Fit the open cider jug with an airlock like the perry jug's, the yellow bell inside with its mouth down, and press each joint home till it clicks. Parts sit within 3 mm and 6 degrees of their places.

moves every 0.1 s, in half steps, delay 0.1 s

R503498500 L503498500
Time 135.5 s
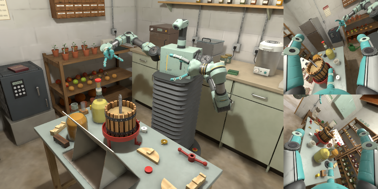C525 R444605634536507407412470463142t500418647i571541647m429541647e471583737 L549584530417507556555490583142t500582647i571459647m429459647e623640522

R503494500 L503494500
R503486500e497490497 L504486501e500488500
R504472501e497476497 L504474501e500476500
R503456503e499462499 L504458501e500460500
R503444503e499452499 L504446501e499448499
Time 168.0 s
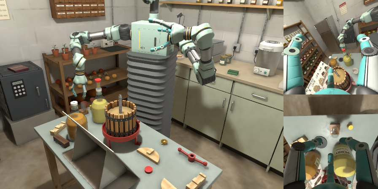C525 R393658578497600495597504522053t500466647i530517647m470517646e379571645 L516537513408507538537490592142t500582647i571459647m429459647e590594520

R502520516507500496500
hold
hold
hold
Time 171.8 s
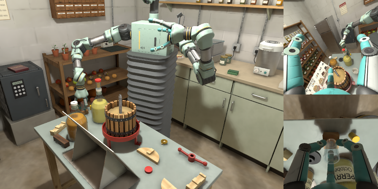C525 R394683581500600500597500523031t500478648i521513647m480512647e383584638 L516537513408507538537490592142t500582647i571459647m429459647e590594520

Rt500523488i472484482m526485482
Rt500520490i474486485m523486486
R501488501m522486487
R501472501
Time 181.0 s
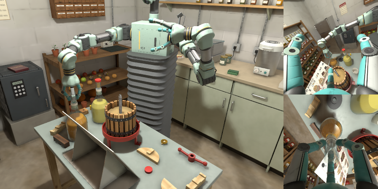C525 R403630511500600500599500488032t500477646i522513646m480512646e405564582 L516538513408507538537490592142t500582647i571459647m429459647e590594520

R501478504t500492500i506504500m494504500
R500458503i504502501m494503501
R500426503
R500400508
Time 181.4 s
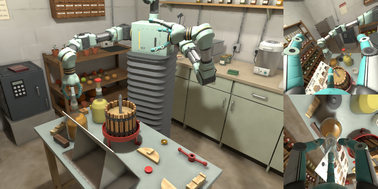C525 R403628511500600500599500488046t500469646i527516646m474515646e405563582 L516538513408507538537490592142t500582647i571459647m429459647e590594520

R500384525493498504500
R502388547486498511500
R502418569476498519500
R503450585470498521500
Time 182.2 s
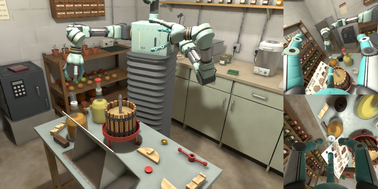C525 R403606527484597479598514489047t500468646i527516647m473516647e388552606 L516537513408507538538490592142t500582647i571459647m429459647e590594520

R509524630468496524500
R509538636476496519500
R509556633487496510500
R507570627499496501500
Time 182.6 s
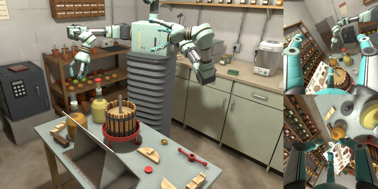C525 R403609546472588461596525487047t500468646i527516647m473516647e380556627 L516537513408507538538490592142t500582647i571459647m429459647e590594520

R505582617511496494500
R504592610520496489500
R504598605528498483500
R503602599532498479500
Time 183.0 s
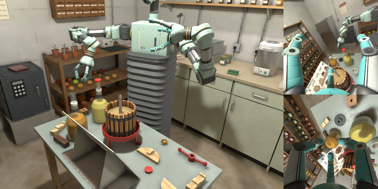C525 R404621565473589462596525490047t500468646i527516647m473516647e378562644 L516537513408507538537490592142t500582647i571459647m429459647e590594520

R502604595535498476500
R501608593537498474500
R501610591537498474500e503518525
R501612588537498474500
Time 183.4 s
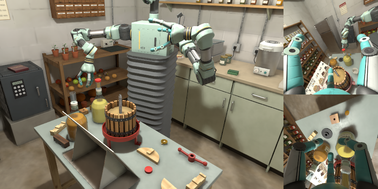C525 R404639581485597479599514494047t500468646i527516647m473516647e379566653 L516537513408507538537490592142t500582647i571459647m429459647e590594520

R501616574530498479500
R502618558523498483500
R502604538514498489500
R502582521
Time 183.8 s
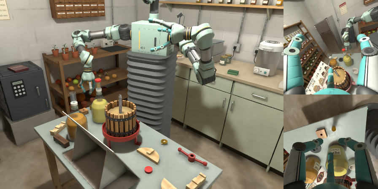C525 R404658593498600497600502497047t500468646i527516647m473516647e380571655 L516537513408507538537490592142t500582647i571459647m429459647e590594520

R501552510
hold
hold
hold
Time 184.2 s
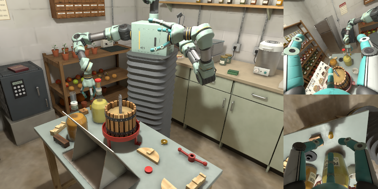C525 R404669596501600500600499498047t500468646i527516647m473516647e380575653 L516538513408507538537490592142t500582647i571459647m429459647e590594520

R501498501
hold
R501498501
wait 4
R503498500
R501498499
hold
hold
R503496500
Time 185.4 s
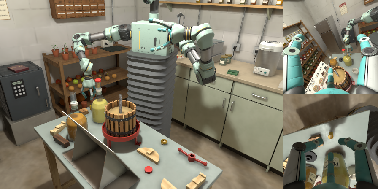C525 R404669596500600500600500498047t500468646i527516647m473516647e380575652 L516537513408507538537490592142t500582647i571459647m429459647e590594520

hold
hold
R501510501t500504500i495498500m504498500
R501524501
R503548503t500504500i495498500m504498500
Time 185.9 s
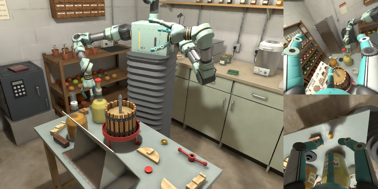C525 R404670596500600500600500497044t500470646i526515647m474515647e380576652 L516537513408507538537490592142t500582647i571459647m429459647e590594520

R504564501i497498499m503498499
R504572501t500510497i488492495m513493495e507534467
R501568501t500502500i496498499m504498499e508534469
R501556501t500508497i490494496m510494496
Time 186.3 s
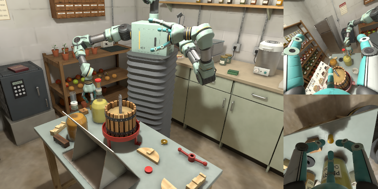C525 R405680596501600500600499498027t500477645i518510644m482510644e381580649 L516538513408507538537490592142t500582647i571459647m429459647e590594520

R501542501t500496502i506504503m494503503
R503526503
Rm493504503
hold
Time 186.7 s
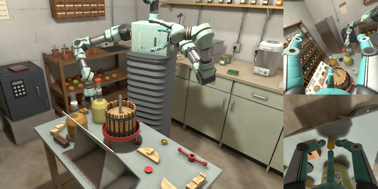C525 R405687596500600500600500497032t500475646i520512646m480512646e382584647 L516537513408507538537490592142t500582647i571459647m429459647e590594520

hold
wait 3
Rt500505500i495497500m504498500
hold
Rt500505500m504497500
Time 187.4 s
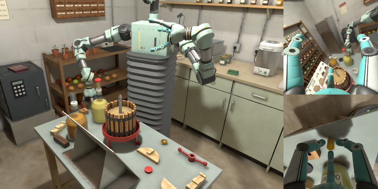C525 R405687596500600500600500498031t500476647i520512647m479512647e382585646 L516538513408507538537490592142t500582647i571459647m429459647e590594520

Rt500505500i495497500m505497500
Rt500505500i495497500
Rt500505500i495497500m505498500
Rt500506500i495497500m505497500
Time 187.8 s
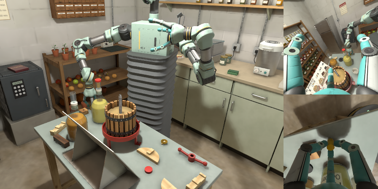C525 R405687596500600500600500498019t500482647i515509647m484509647e382585646 L516537513408507538537490592142t500582647i571459647m429459647e590594520

Rt500502499i497498498m503498499
Rt500506497i491495495m508495496
Rt500510494i486492491m513493492
R501490501t500508496i489494494m510495494
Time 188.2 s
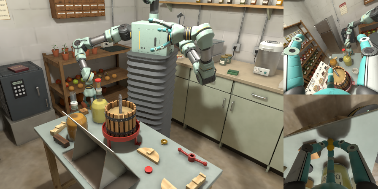C525 R405687596500600500600500497016t500484647i513508647m486508647e382585646 L516538513408507538537490592142t500582647i571459647m429459647e590594520

R501472501i490494495m509495495
R500444500
R501410496499500501500
R498384487496502504500
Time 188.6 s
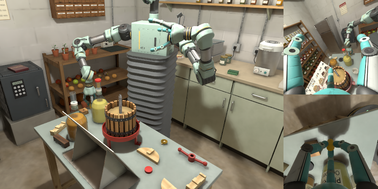C525 R405683596500600500600500498016t500484647i513508647m486508646e382583647 L516538513408507538537490592142t500582647i571459647m429459647e590594520

R498368476493502507500
R494362463487504510500t500509496i489493494m510494495
R493364451483504511500t500510495i488492493m511493493
R491370435479506516500t500511495i487491492m513492493e491456494
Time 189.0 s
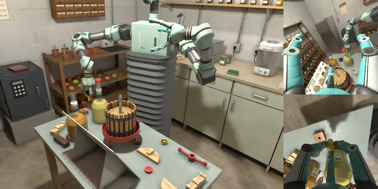C525 R404662591496600495600504496016t500484646i513508647m486508646e380574652 L516537513408507538538490592142t500582647i571459647m429459647e590594520

R488378424475508517500e493458479
R487384414470508519500t500509496i489492494m510493495e496466468
R485390407468508521500t500507497i491494495m508494496
R485394401465508521500
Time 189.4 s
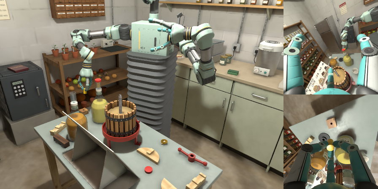C525 R401643578487597481599512491015t500484646i513508647m486508646e379567651 L516537513408507538537490592142t500582647i571459647m429459647e590594520

R484396400465508521500
R485396398466508520500t500508496
R485398395468510519500
R489404391473510513500
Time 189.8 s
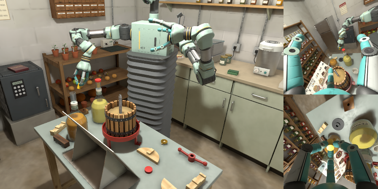C525 R398627562475590465596521484016t500484647i513508646m486508646e379564644 L516537513408507538538490592142t500582647i571459647m429459647e590594520

R494412384480512506500
R499424376493514496500e518470382
R505440370507516484500
R512456374520516477500
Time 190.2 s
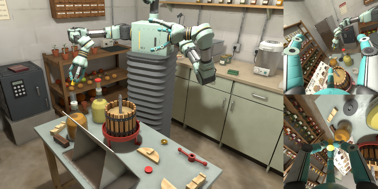C525 R397613542470586458595521475016t500484646i513508646m486508646e380561631 L516537513408507538537490592142t500582647i571459647m429459647e590594520

R516472384528514472500
R521484399532514470500
R522496412535514467500
R522502423535512470500
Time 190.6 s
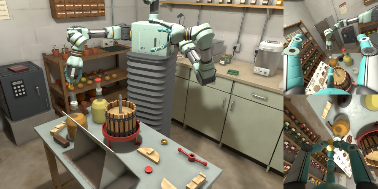C525 R399610524481595475595511469016t500484646i513508646m486508646e386556609 L516538512408507538537490592142t500582647i571459647m429459647e590594519

R519506432535512470500
R517508443531510474500
R512506459525508480500
R508504474515506487500
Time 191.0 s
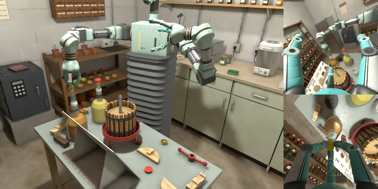C525 R403611513496600495594502465016t500484646i513508646m486508646e398554589 L516538513408507538537490592142t500582647i571459647m429459647e590594519

hold
hold
hold
hold
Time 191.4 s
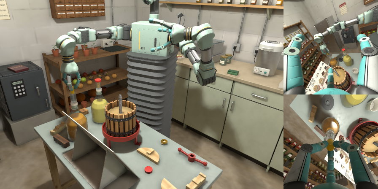C525 R404612511500600500593500463016t500484646i513508646m486508646e405553582 L516538513408507538538490592142t500582647i571459647m429459647e590594519

hold
hold
hold
Ri492493495
R501496504
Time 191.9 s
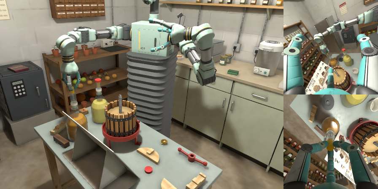C525 R404612511500600500593500463016t500484646i513508646m486508646e405553582 L516538513408507538537490592142t500582647i571459647m429459647e590594519

R500496506
hold
R500498506
R500498506
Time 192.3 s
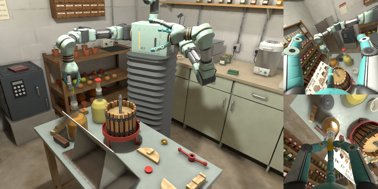C525 R404612511500600500593500463016t500484646i513507646m486508646e405553582 L516538513408507538538490592142t500582647i571459647m429459647e590594519

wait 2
R500504506500500497500
R499510507497500494500
R499516507
R499520507499500496500
